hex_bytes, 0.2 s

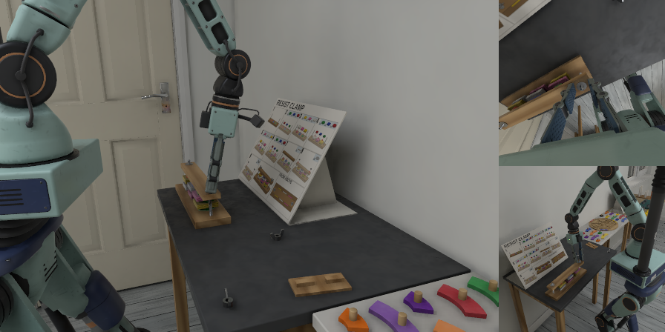R -99 278 885, -22 98 -3, 9 -1 -100, 32. Base. Camera 386, -1 26 96, 100 3 0

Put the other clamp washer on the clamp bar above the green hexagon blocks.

8018057EA800800800C31800800800
